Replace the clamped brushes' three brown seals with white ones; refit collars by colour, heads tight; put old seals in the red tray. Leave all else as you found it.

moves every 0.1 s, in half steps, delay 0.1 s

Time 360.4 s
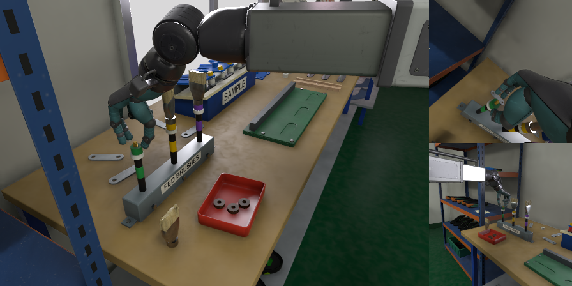C532 R467575376500600501412500548032t514524621i524571623m506571623r492531578l482532570e518524359

R524470469499496498500
R540496448499494498500
R551518435498494501500
R553536430498494501500
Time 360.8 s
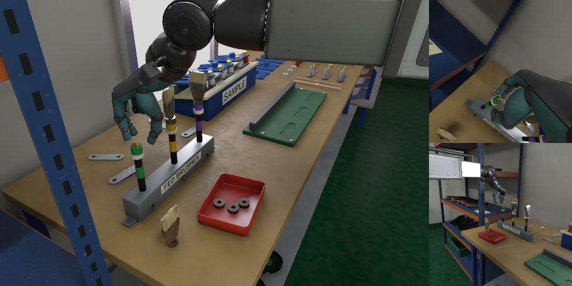C532 R473572368500600501411500545032t514524621i524571623m506571623r492531578l482532570e522521354

R552550433500492500500
R543560445499492498500
R532568462499494498500
R516568480500496500500
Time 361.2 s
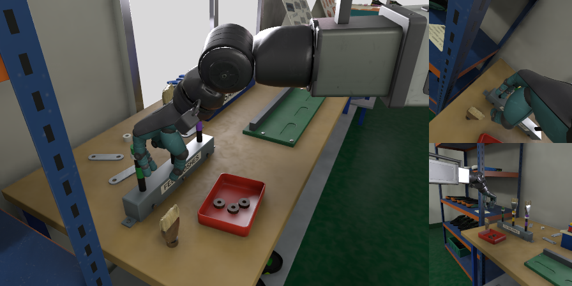C532 R483583355500600500409500541032t514524621i524571623m506571623r492531578l482532570e534529344

R508562493500496500500
R500550500
R499538503497498499500
R499524503
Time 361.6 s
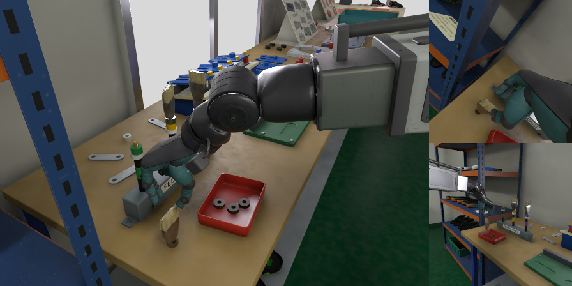C532 R484596353500600500408500538032t514524621i524571623m506571623r492531578l482532570e536541342

hold
hold
hold
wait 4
R501516502
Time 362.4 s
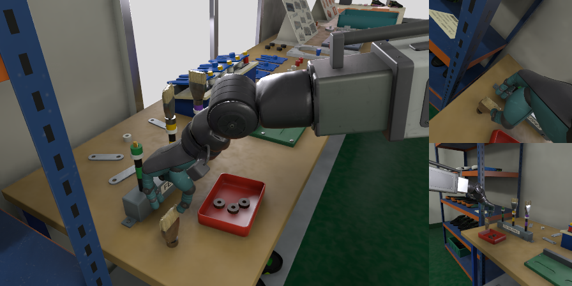C532 R484597353500600500408500538032t514524621i524571623m506571623r492531578l482532570e536542342

R501532502
R501540502
R499538503
R499534503
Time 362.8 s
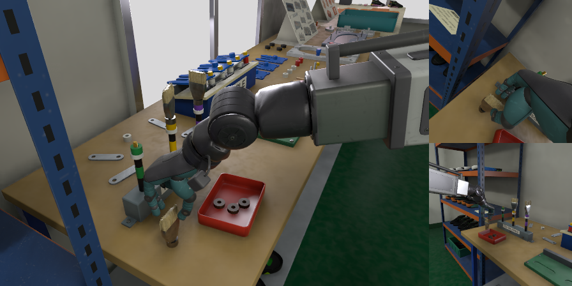C532 R484602353500600500408500538032t514524621i524571623m506571623r492531578l482532570e536546342

R499528503
R501520502
R501514502
hold
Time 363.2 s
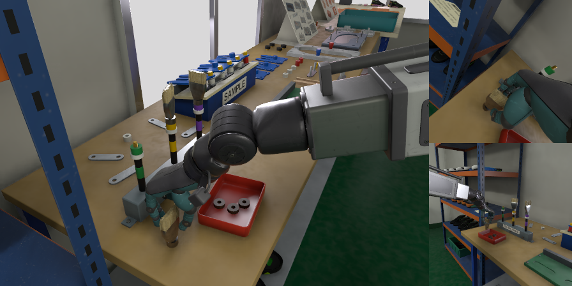C532 R484609353500600500408500538032t514524621i524571623m506571623r492531578l482532570e535552342

R499502503
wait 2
Ri500498500m500499500
Rt501504501i500495500m500496500
Ri500495500
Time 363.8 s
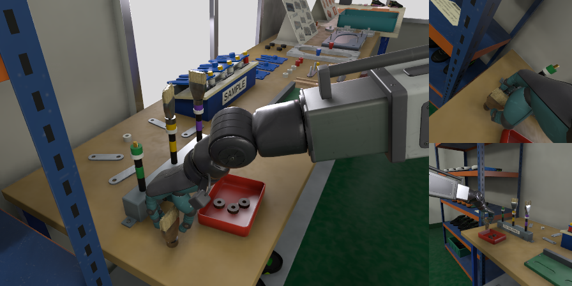C532 R484609353500600500408500538031t514524621i524570623m506571623r492531578l482532570e535552342

Rt500504500i500494500m501496500
Rt500505500i500494499m501496500
Rt500505500i500494499m500496500
Rm500495500
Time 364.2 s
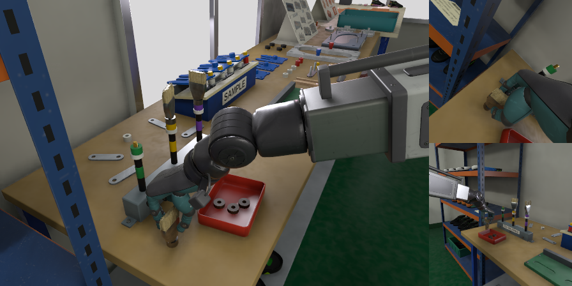C532 R484609353500600500408500538021t515529622i524563623m507566623r492531578l482532570e535552342

Rt500505500m500495500
Rt500500499i500503501m500495500
Rt500501500m499500500
Rt501508497i499499499m500497498r500499498l501500499
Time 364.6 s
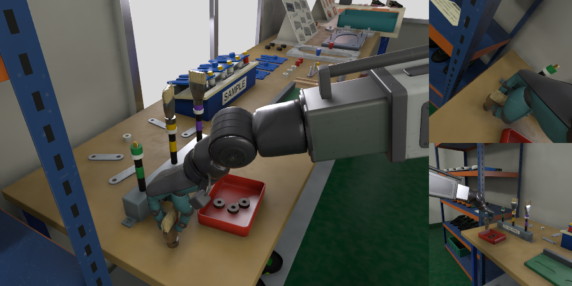C532 R484609353500600500408500538015t515531622i524562623m506561623r492531578l482532570e535552342

Rt501516494i499494498m500495497r500499496l501499496
Rt501518493i499492498m500491496
R501492502i499492498r500499496l501499496
R501484502t501515494r500499496l501500496
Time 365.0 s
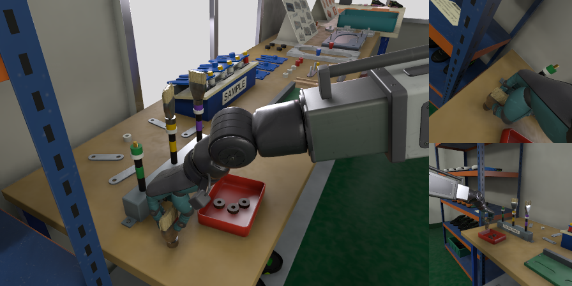C532 R484609353500600500408500538012t515535621i524562622m507561622r492530575l483532566e535552342

R499474503r500499496
R499472503r500499496l501500496
R499480503r500499496l501500496
hold
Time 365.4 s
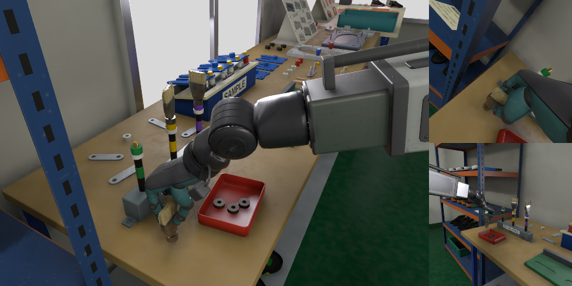C532 R484605353500600500408500538011t515535621i524561622m507561622r492529571l483531562e535549342

Rm499491496r500499496l500500496
hold
R501498502r500500496
R501482502500502500500
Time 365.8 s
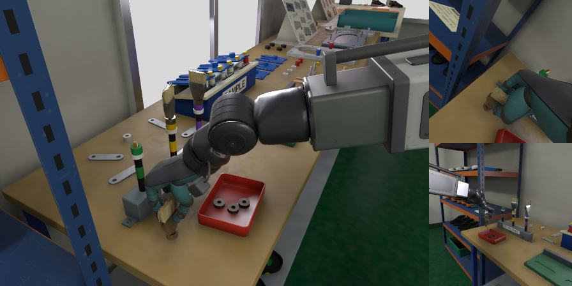C532 R484604353500600500408500538011t515535621i524561622m506561622r492528567l483531557e535548342

R499462503500506500500
R497438506500512500500r500500497
R493422513500516500500
R484412525500520500500
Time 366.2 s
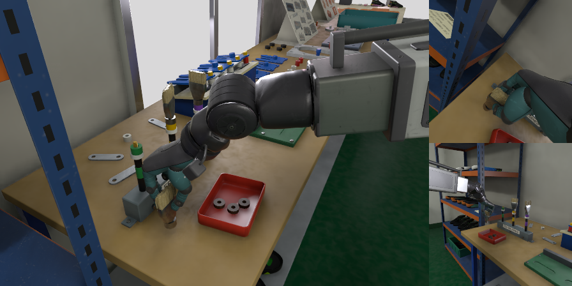C532 R484594353500600500410500544011t515535621i524561622m506561622r492528565l483531556e535542341

R472410540500524500500
R464412551500526500500
R461416558500526500500
R458420562500524500500
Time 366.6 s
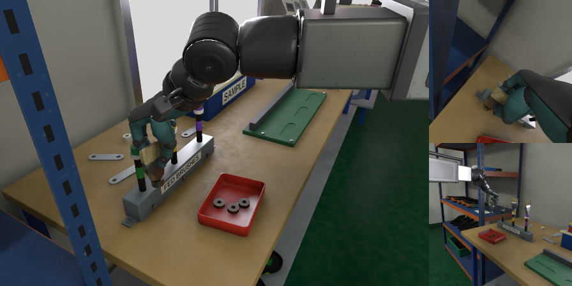C532 R478576361500600500419500558011t515535621i524561622m506561622r492528564l483531556e529527344

R458424564500524500500
R460436561500522500500
R464452554502518499500
R475486539502514499500
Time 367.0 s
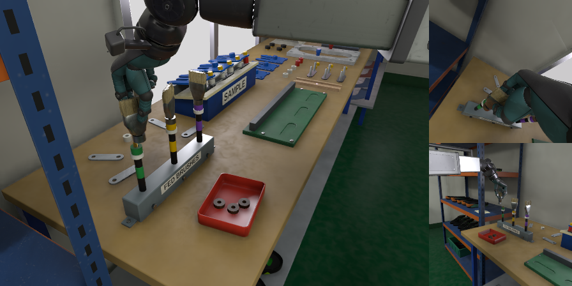C532 R469560375500600500430500572011t515535621i524561622m506561622r492528564l483531556e515512353

R486518521501510502500
R494532510501506502500t501514495
R498528505500504500500
R501516502
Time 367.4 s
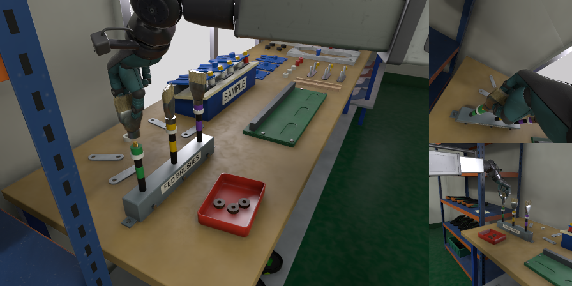C532 R467564378500600500434500575011t515535621i524561622m506561622r492528564l483531556e513515354

R501506502500502500500
hold
hold
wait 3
R498504501
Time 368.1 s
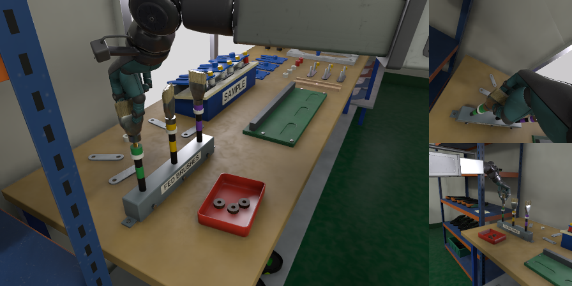C532 R467566378500600500435500576011t515534621i524561622m506561622r492528564l483531556e512516354

R498506501
R498508501
R501510502
R501508502
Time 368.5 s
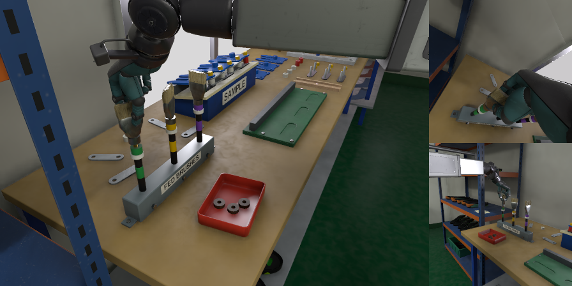C532 R467567377500600500435500576011t515534621i524561622m506561622r492528564l483531556e512517353

R501506502
hold
hold
hold
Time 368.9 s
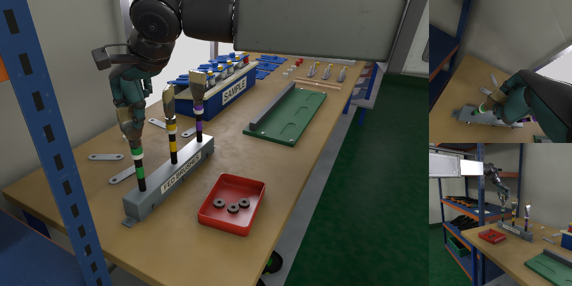C532 R467568377500600500435500576012t515534621i524561622m506560622r492528564l483531556e512519353

R499502503500516500500
R499504503500530500500
R499504503500538500500
R501504502500540500500
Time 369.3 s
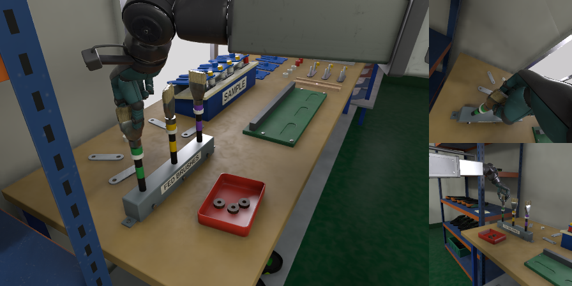C532 R467568377500600500449500586011t514534621i524560622m506560622r492528564l483531556e509519351

R501504502500540500500
R501504502500540500500
R502504504499540498500
R500504504499540498500
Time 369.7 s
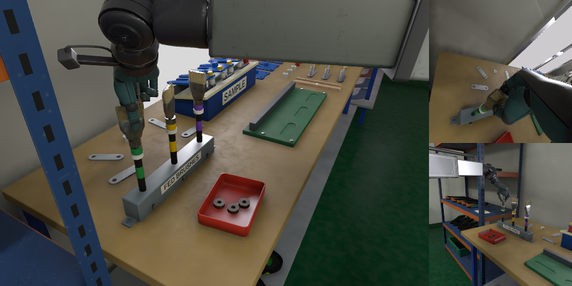C532 R467568377500600500475500597011t514534621i524560622m506560622r492528564l483531556e503519347

R499504503499540498500
R501504502500536500500
R502504504500524500500
hold
